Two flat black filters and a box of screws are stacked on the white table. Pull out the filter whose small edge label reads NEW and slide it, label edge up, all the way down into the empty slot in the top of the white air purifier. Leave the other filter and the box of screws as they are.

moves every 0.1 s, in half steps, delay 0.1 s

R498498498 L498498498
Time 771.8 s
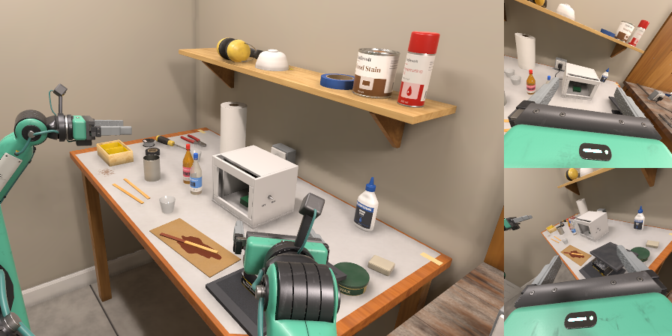C524 R513594392493524597599510504110e512628259 L420587497589510545546483413110e318652445

R498496498 L498496498
R498488498e500490502 L498488498e500488500
R498476498e500478502 L498476498e500476500
R498464498e500466500 L498464498e500466498
R498456498e502458502 L498456498e502460502
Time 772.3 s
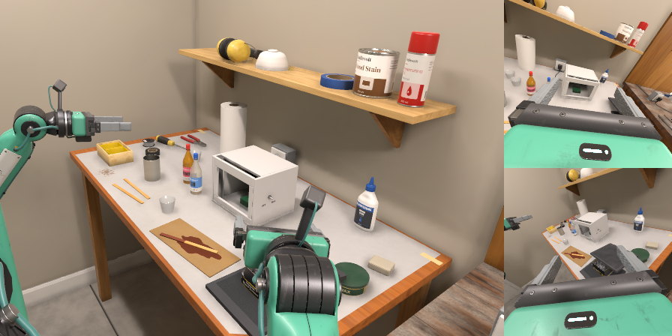C524 R513589392493524597599511504110e512624259 L420582497589510545546483413110e318647445

R498448500e504454504 L498448498e504454508
R498448500e506454506 L498446498e502452510
R498452498e502458502 L498452500e502454506
R498456498e500460500 L498456500e502458502
R498456498e500458502 L498456498e502458500
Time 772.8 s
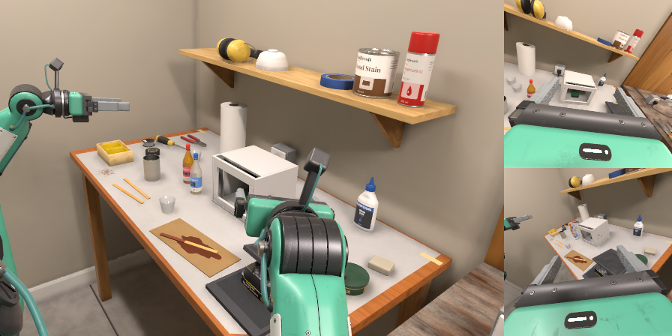C524 R513576392493524597599511504110e512612260 L420570497589510545546483413110e318635446

R500456498e500458502 L498456498e500458500
R500456498e500458502 L498456498e500458502
R498458498e500460500 L498458498e500460500
R498458498e500460502 L498458498e502460500
R498456498e500460502 L498458498e502458502
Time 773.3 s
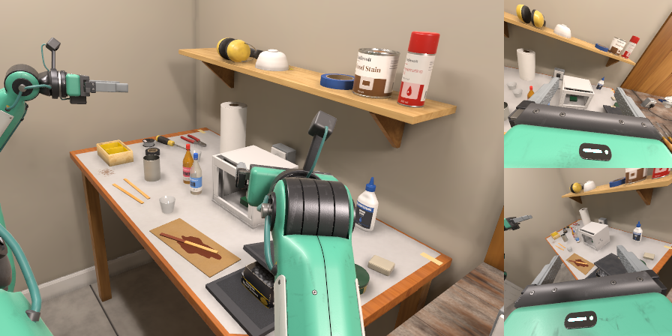C524 R513565392493524597599510504110e512601260 L420558497589510545546483413110e318624446

R498458500e500460500 L498458498e500460500
R498458500e500458502 L498456498e500458502
R498458498e500458500 L498458498e500458500
R498456498e500460500 L498458498e502458500
R498456498e500460502 L498456498e502458502
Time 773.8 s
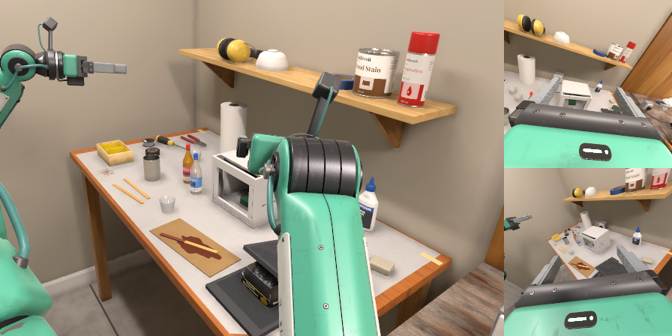C524 R513554392493524597599511504110e513589260 L420547497589510545546483413110e318612446

R498458498e500460500 L498458498e502458500
R498460498e498460500 L498460500e500460498
R498464498e496462498 L498464498e500462494
R498474498e494468498 L498472498e498468490
R498486498e496482498 L498486498e498482494
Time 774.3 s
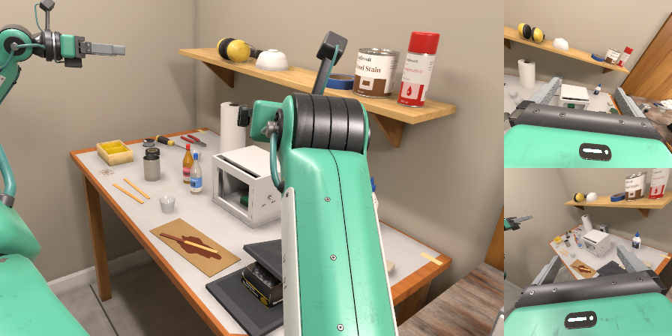C524 R513544392493524597599510504110e512579259 L420537497589510545546483413110e318602445

hold
hold
hold
hold
hold
R498512500502504508493
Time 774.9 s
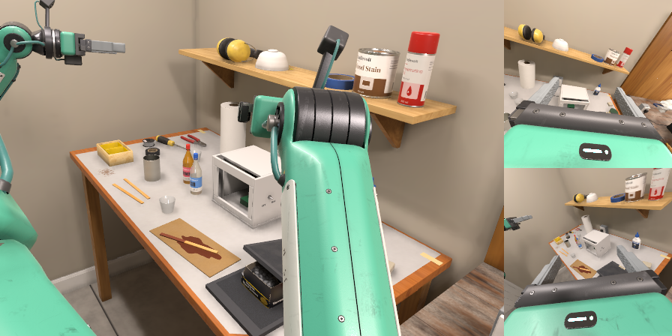C524 R513544392493524597599511504110e512578259 L420537497589510545546483413110e318602444

R500530504505510516485
R502546506507514524500
R504556506509516528478
R504560508511518530500
R504562508511518530484
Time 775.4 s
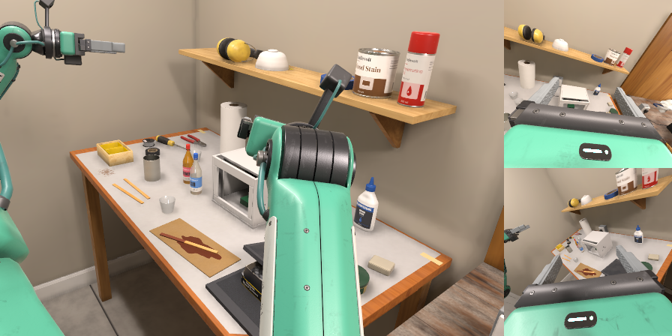C524 R514557394501517598594533493088e500590259 L420537497589510545546483413110e318602444

R504562508509518530500
R504562506509518532493
R504560506509518532500
R504562506509518530493
R504562508509518530500
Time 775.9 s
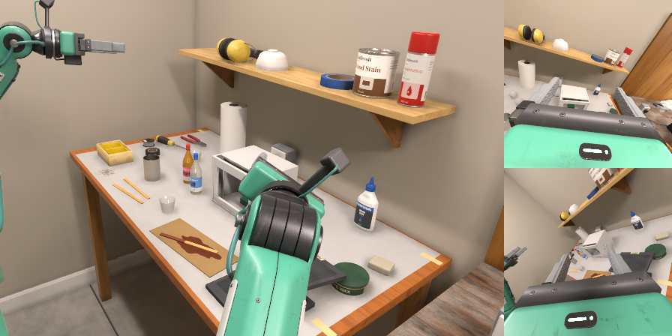C524 R515572396512512598580557483066e480606262 L420537497589510545546483413110e318602445

R504562508509518532492
R506562506509518532500e419540529
R506564506509518530493e419534529
R506564506509520530500e419530533
R506564506509520530493e420528539
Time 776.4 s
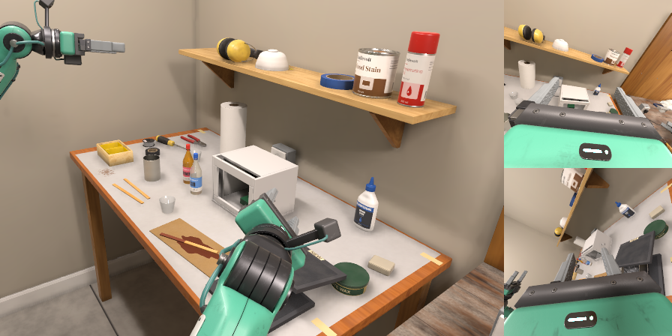C524 R516590398525510596557579477051e458616270 L420537497589510545546483413110e318601444

R504562504509518530500e422524541
R504564504509518532500e424520543
R506566504509518532500e428516545
R506566504509518530500
R506566504509518530500
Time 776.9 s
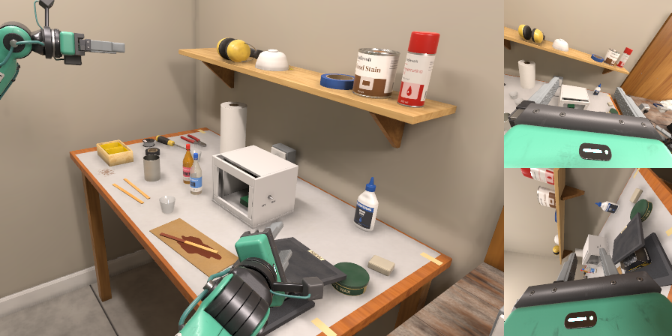C524 R518608400538513592527593476044e438621281 L420537497589510545546483413110e318602445

R506564506511518530500
R506566506509518532500
R506568506509518532500
R508572510509518530500e464500551
R513578517509516528500
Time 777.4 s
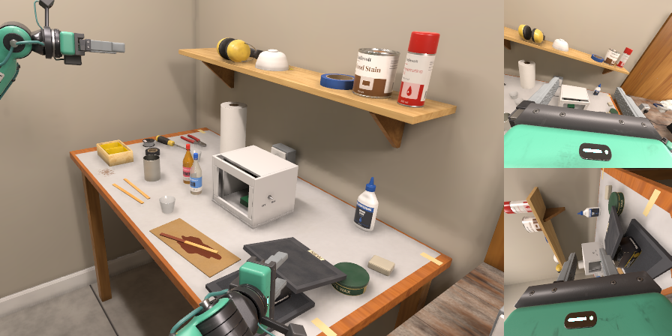C524 R519627402549518585495598482044e424622294 L420537498589510545546483413110e318602445

R521574525505512520500
R523566529502506510500
R521550527500502504500
R517536521
R510518510
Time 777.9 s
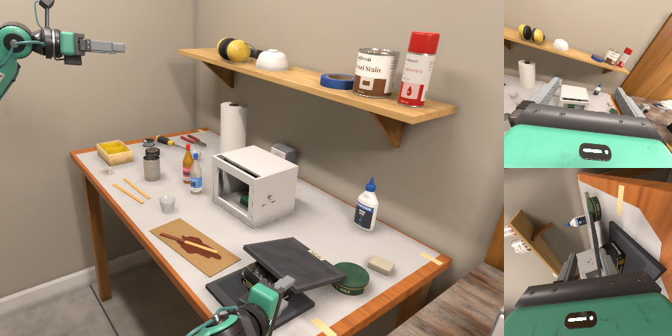C524 R524645410552522582481597486044e430623300 L420537498589510545546483413110e318602445

hold
hold
hold
hold
hold
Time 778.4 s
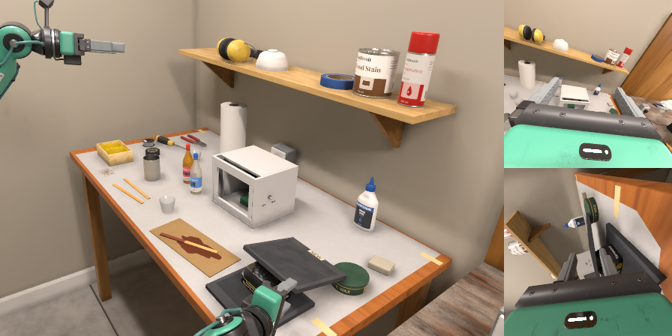C524 R524646411552522582481597486044e431623301 L420537497589510545546483413110e318602445

R498496498
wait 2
R500498496
hold
R504502504
R509510518
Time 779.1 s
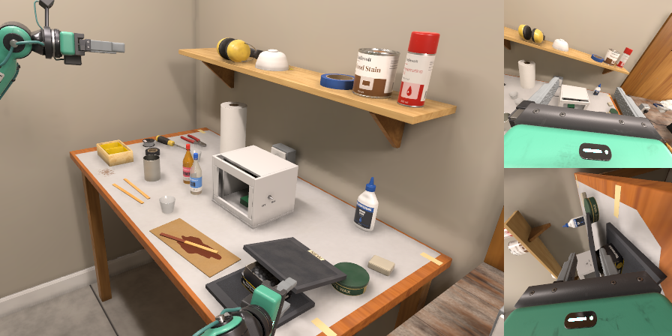C524 R524646411552522582481597486044e431623301 L420537497589510545546483413110e318602445

R517516531500502500500
R522518539
R524514541
R526510537
R523508531e539498524
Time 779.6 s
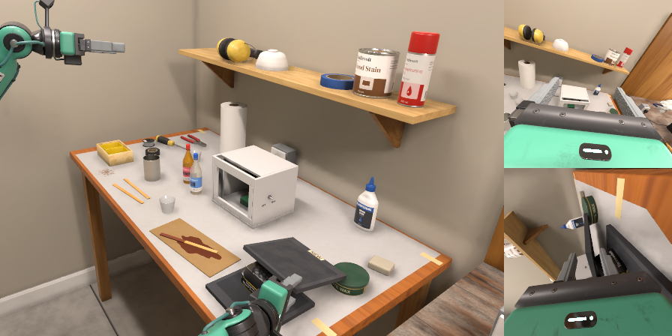C524 R529650420553522582481597486044e439623310 L420537498589510545546483413110e318602445

R517506525
R511504514
hold
hold
R500498498500500500460
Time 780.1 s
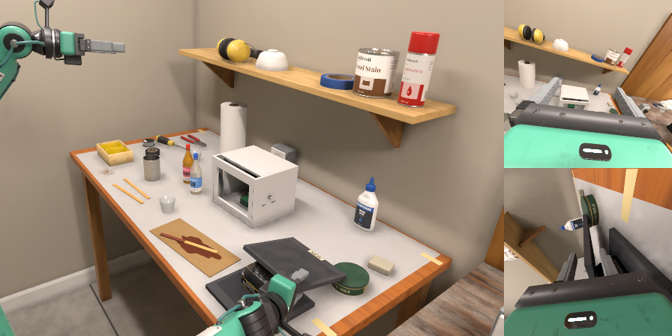C524 R533652426553522582481597486044e444623312 L420537497589510545546483413110e318602444

R500498498500500500460
R500498498500500500460
R500498496500500500478
hold
hold
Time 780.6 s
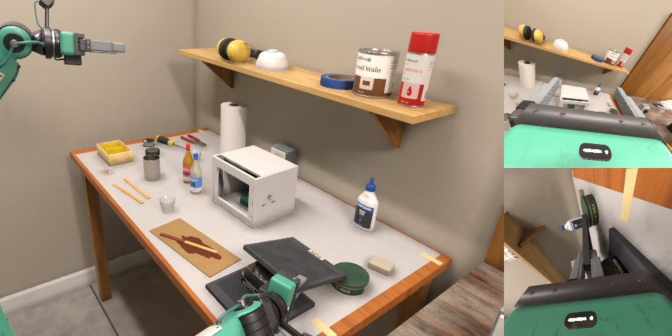C524 R533652426553523582481597485011e443623312 L420537497589510545546483413110e318602445

hold
hold
R498478498 L510496494502506504493
R496456496 L522494493504514508486
R494438496502500498500 L532494493507520512500
R494426496502500496500 L538494494507524516493
